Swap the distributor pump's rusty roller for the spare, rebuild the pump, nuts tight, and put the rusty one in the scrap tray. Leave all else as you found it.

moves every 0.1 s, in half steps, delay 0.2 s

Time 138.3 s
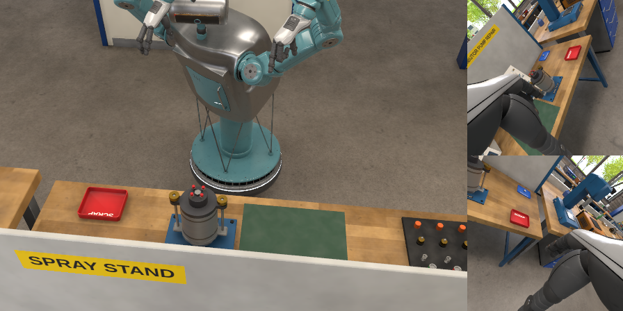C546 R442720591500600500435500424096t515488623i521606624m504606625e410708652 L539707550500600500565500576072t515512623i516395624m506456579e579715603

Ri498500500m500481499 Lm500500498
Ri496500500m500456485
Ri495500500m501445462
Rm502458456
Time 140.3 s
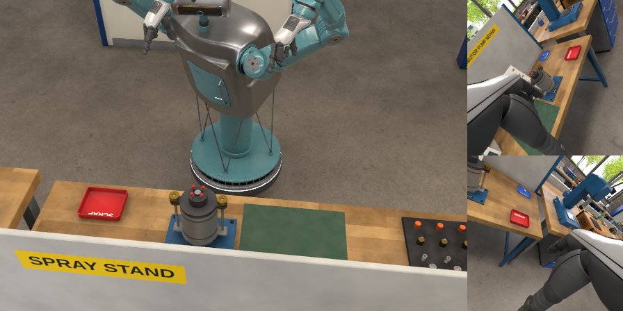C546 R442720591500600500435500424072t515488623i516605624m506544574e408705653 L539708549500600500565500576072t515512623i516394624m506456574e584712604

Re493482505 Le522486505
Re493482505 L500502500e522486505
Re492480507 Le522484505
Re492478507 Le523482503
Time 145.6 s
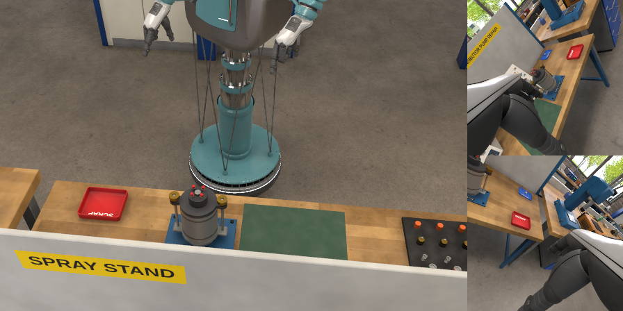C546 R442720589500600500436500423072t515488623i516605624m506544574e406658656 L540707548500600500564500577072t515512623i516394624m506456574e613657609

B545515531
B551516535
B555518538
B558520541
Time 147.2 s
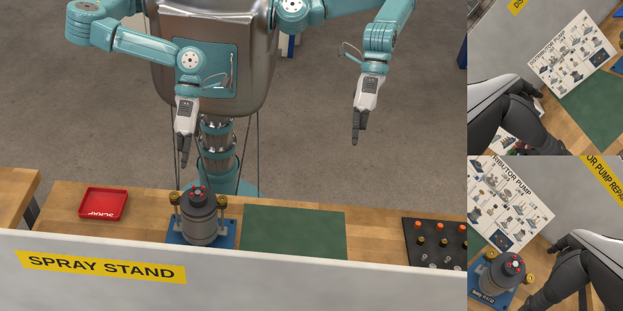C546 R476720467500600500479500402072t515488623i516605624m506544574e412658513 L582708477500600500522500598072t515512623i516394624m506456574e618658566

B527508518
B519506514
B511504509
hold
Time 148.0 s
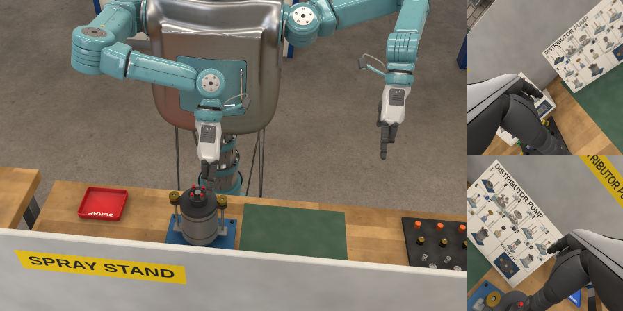C546 R489720448500600500488500401072t515488623i516605624m506544574e421658488 L594708467500600500513500599072t515512623i516394624m506456574e621658559

hold
R500502503502502497500
R501510508508506486500e487506500
R500518516517512475500e476508501
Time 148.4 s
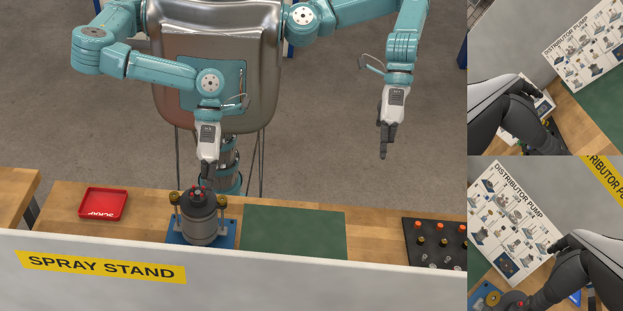C546 R489720448500600500488500401072t515488623i516605624m506544574e421658488 L593708467500600500513500599072t515512623i516394624m506456574e621658559

R501524524526520464500e463510504
R504526531536530452500e450512509
R507522539544538441500e438520510
R509510543553550430500e429524515
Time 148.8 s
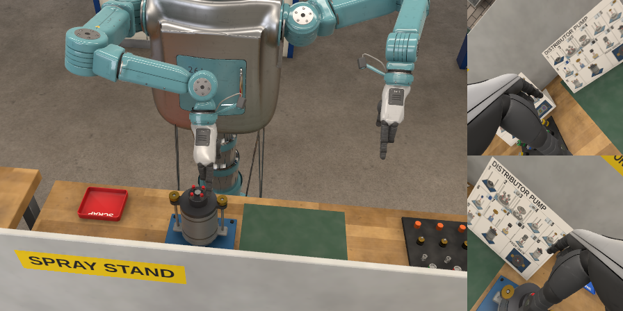C546 R490723452517598511480514403072t515488623i516605624m506544574e416660488 L593708467500600500513500599072t515512623i516394624m506456574e621657559

R509496540561562423500e421528522
R505476529569572417500e418530529
R496460515577582413500e410536539
R479446494587590410500e411536547
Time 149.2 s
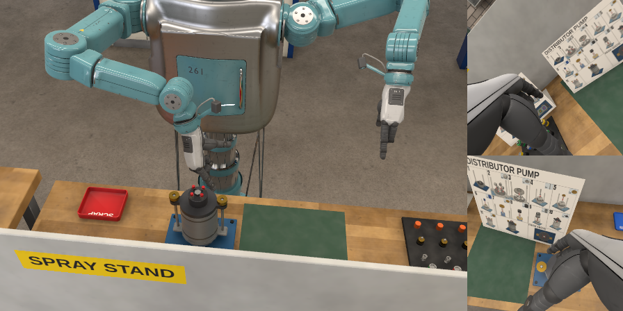C546 R494725461568568527467561428072t515488623i516606624m506544574e402665491 L593707467500600500513500599072t515512623i516394624m506456574e621657559

R458438469592596410500e412534556
R431438448595602409500e415534565
R401452434596604408500e419536573
R372468429593604408500e424528580
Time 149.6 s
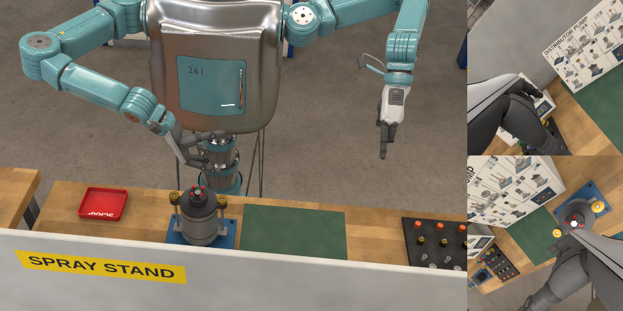C546 R491711458599501489498600496072t515488623i516606624m506544574e383671501 L593707467500600500513500599072t515512623i516394624m506456574e621658559

R350490432589600410500
R337510445583596412500
R331530462573594418500
R334544483564588426500
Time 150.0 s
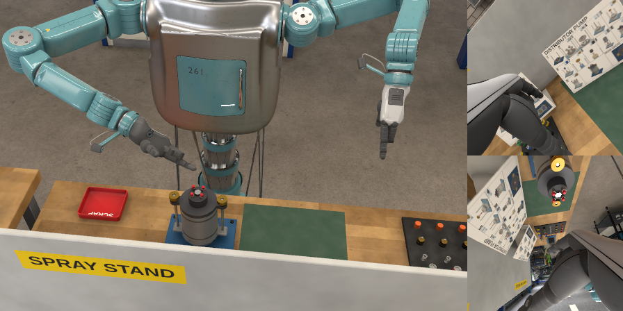C546 R464703441550482416573562530072t515488623i516606624m506544574e368677517 L593708467500600500513500599072t515512623i516394624m506456574e621658559

R348550502552580434500
R368550515542570444500
R390546523533558455500e483500550
R417538524525546466500
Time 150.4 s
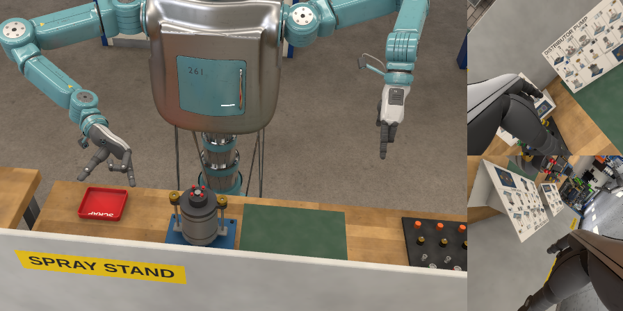C546 R426713436486518403599504487072t515488623i516606624m506544574e359681533 L593707467500600500513500599072t515512623i516394624m506456574e621658559

R444526519516534477500
R470516512510518487500
R489506504
hold
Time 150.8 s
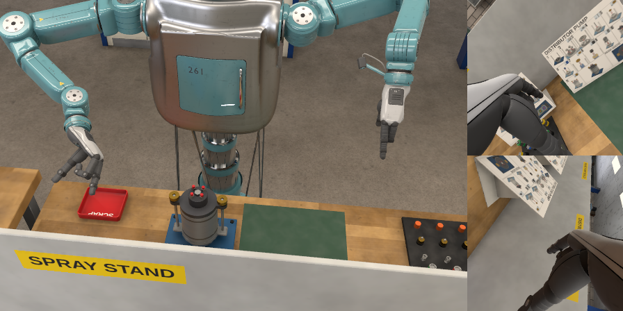C546 R406722441462544418586484452072t515488623i516606624m506544574e356681542 L593707467500600500513500599072t515512623i516394624m506456574e621657559

R500500500500500500500
hold
R503500502t500503501i500497501 L497500500500502500500t500497501i500503501
R511496509504498498500t500508501i499492501 L488504498500506500500t500491501i500508501
R522492517510492497500t500511501i500489501 L473510496500514500500t500489501i500511501
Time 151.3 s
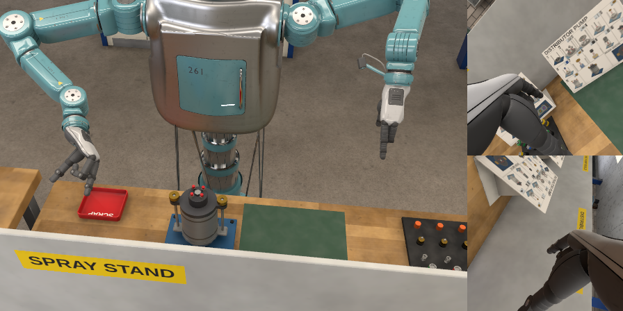C546 R404723442461546420584483449072t515488623i516605624m506544574e356681543 L593707467500600500513500599072t515512623i516395624m506456574e621657559

R540486530517486495500t500512500i500488500 L448518492500528500500t500489500i500512500
R558480543523480493500t500512500i500487500 L427526488500542500500t500489500i500513500
R570476553527476491500t500512500i500487500 L413532487500550500500t500488500i500513500
R576476558533474491500t500507500i500494500 L406534487500554500500t500493500i500506500
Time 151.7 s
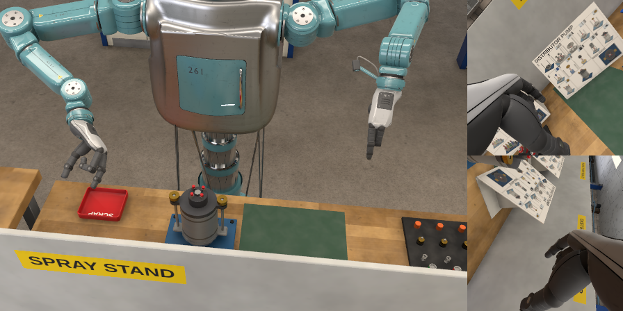C546 R411721447468554422587485454052t515501624i515592625m506544574e356679544 L585710466500600500528500596052t515500624i516408625m506456574e622659556

R578476559535474492500t501522498i501480498m500500498 L402534486500554500500t501478498i501520498m500500498
R579474558533472493500t500504500i500498500m501500500 L402534486500554500500t500497500i500502500m500500501
R579474558535472495500t501512499i501488499m500500499 L402536486502556501500t500493500i500507500m501500500
R582480555537472496500t499494501i499507501m500500501e523442452 L403534484500556503500t499506501i499493501m500500501
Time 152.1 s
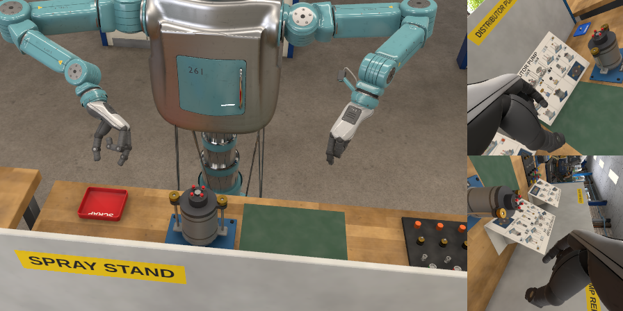C546 R428717460486572433594489468026t516518624i516574625m506544573e356672543 L565718463501600500563500578027t516483624i516426625m506456573e624668540

R584496546540468498500 L403534484499554502500
R580516528543466501500 L402534486500554500500
R564548497544468502500t500497500i500503500 L402534486500554500500e443562404
R548576469542468505500 L402534486500554500500e434550406
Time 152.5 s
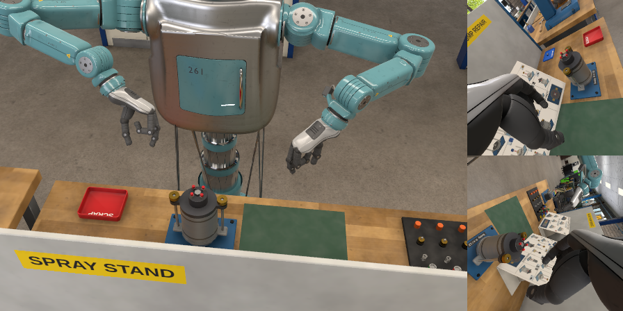C546 R446715472500588453599493488031t515515625i515579625m506544574e360662534 L544725460500600500589500546033t515486625i515421626m506456574e619683519

R536588455537470504500 L402536486500554500500
R530588452533472506500 L402536486499556502500
R525582456529476508500 L403538490499556502500
R523572462525480507500 L408542493500554500500
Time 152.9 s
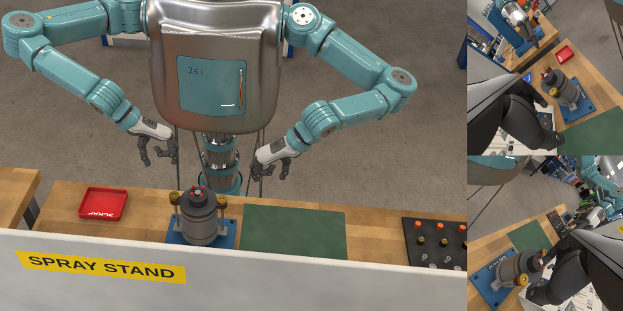C546 R455729467504598479600498506033t515514625i515580625m506544574e373664512 L525732457501600501599499511034t515487625i515420626m506456574e605695499

R517552472516486505500 L416544497500550500500
R511532483510490503500 L427542498499544502500
L449532500497530500500
R500502497 L470520502497518500500
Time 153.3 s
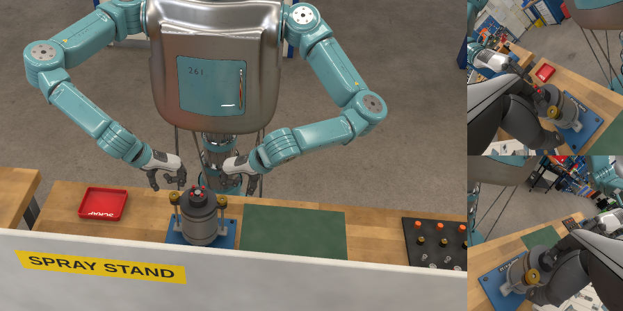C546 R460745460500600499597500523033t515513625i515580625m506544574e386676498 L503742455500600501594500467034t515487625i515420626m506456574e584703485

R500500500 L489508501500508500500
L497502500500502500500
hold
hold
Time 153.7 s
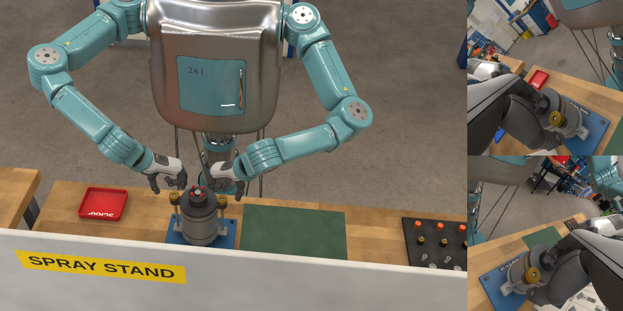C546 R461745459500600500597500524033t515513625i515580625m506544574e389678497 L498746455500600500590500456034t515487625i515420626m506456574e575705481

R498508499e504496498 L501508498
R497518498 L501518498
R498526496 L501526498
R500530497 L500530497
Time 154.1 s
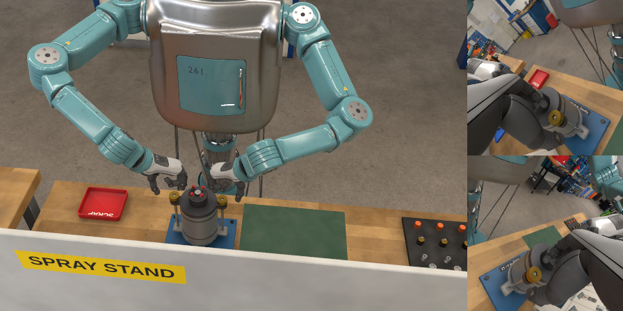C546 R460747459500600500597500524033t515513625i515580625m506544574e389677497 L498747455500600500590500456034t515487625i515420626m506456574e575705481

R498526499 L498526499
R500520500 L500520500
R500510500 L500510500
L500504500
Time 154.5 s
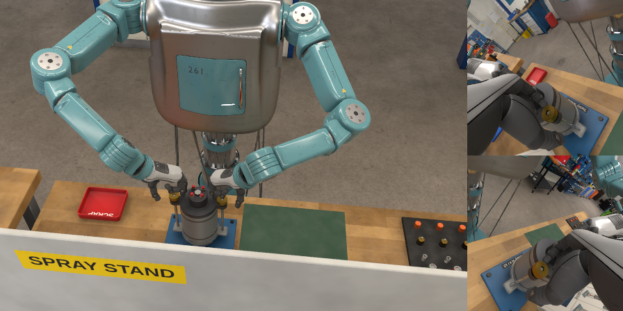C546 R460752459500600500597500524033t515513625i515580625m506544574e390681496 L498752455500600500590500456034t515487625i515420626m506456574e575708482

hold
hold
hold
R491500498499500502500 L508498496
R483500499 L513498493
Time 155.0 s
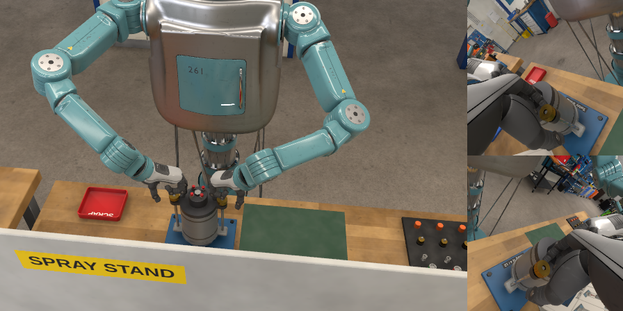C546 R460753459500600500597500524033t515513625i515580625m506544574e390681496 L498753455500600500590500456034t515487625i515420626m506456574e574708483

R484500508 L510498485
R483500515 L505498478
R479500514i500495500 L508500473500500500500i500506500
R474500507i500494500 L514500476i500507500
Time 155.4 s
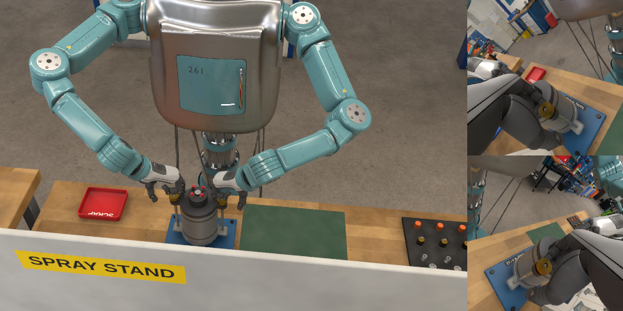C546 R458753459500600500597500524035t515513625i515584625m506544574e388681497 L499753453500600500590500456036t515487625i515415626m506456574e575708483

R473500496i500492500 L522502482i500509500
R473500486 L530502491i501511500
R481500475i500492500e502498497 L533502503i502512500
R493500467i499494499e513498490 L529502518i503509500
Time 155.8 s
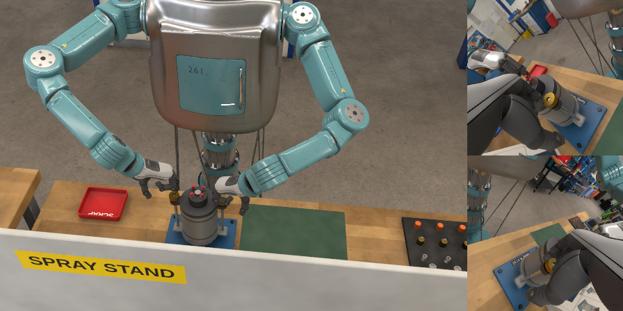C546 R453753461500600500597500524036t515513625i516584626m506544574e385681500 L501753449499600500590500456038t515487625i513413625m506456574e574707482

R508498468 L519504531
R518498474i498502500 L505502532i502500500
R526500483i498506501 L492500527i501498500e509498505
R531502494i498508501 L481500521i500496500e501496498
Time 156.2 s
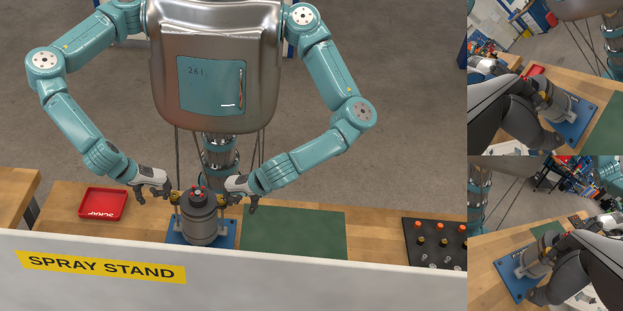C546 R451753456499600500597501524030t515513625i516572625m506544574e386681499 L507753451500600500590500456031t515487625i515426625m506456574e579707484

R531502506i498510501 L476500511i500494500
R527502521i499512500 L473500502i499492500
R516502528i500512500 L473498492i498491500
R507502533i501508500 L477496481i498490501
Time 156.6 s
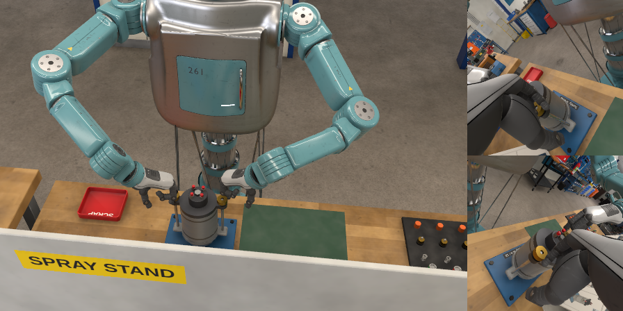C546 R456753453499600499597501523030t515513625i514573625m506544574e390682496 L504753456500600500590500456030t515487625i517428625m506456574e580707484

R494500526i502503500 L480496471i496490501
R488502518i502499500 L491500467i497496500
R483502512i501496500 L505500471i497501500
R478500508i501493500 L516498477i499503500
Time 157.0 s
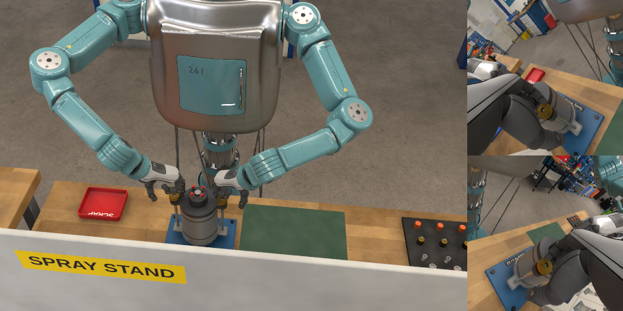C546 R457753459499600499597501523037t515513625i514586625m506544574e388681498 L499753454500600500589500455037t515487625i517415626m506456574e575707482

R473498499i500492500e488496508 L522498485i499506500
R473500486i500491500e493496505 L527500491i500508500
R481500475i500490500e505500497 L530502504i502510500
R492500468i499492500 L530502516i503511500
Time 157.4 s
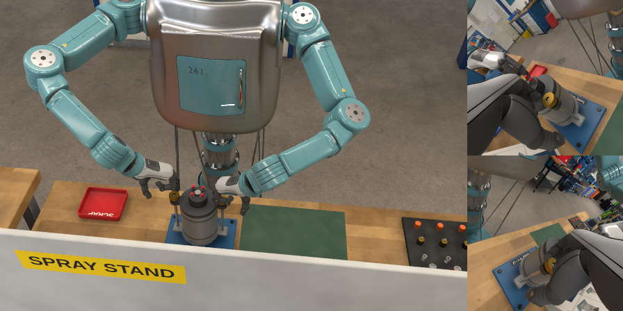C546 R453753461500600500597500524037t515513625i516586625m506544574e385681500 L501753449500600500590500456039t515487625i512411625m506456574e574707482

R508498468i498496500 L524502531i503512500
R520498475i498500500 L511504544i503507500
R528498484i498504500 L493502535i502500500
R531502494i498508501 L480502522i501498500
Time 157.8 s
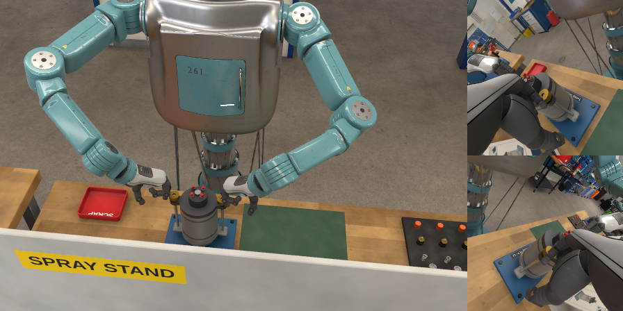C546 R450753456499600500597501524030t515513625i517573625m506544574e386681499 L506752450500600500590500457032t515487625i514425625m506456574e579706484

R531502506i498510501 L476502511i500495501
R528502520i499512501 L473502504i499491501
R519502528i500512500 L472500493i498487501
R507502533i501509500 L475498483i497487501
